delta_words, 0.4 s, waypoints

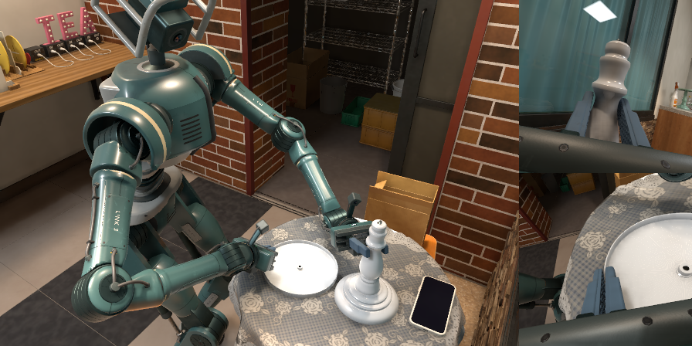R 20 787 837, 44 54 71, 84 1 -53, 3. L 249 644 684, 23 -36 -90, -97 0 -24, 33. Base. Camera 1562, -1 54 84, 100 1 0

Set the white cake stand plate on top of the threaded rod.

R left 23 up 83 near 44 tipaway 15 tipleft 20 close 3 L right 0 tipaway 0 close 10 B500500500
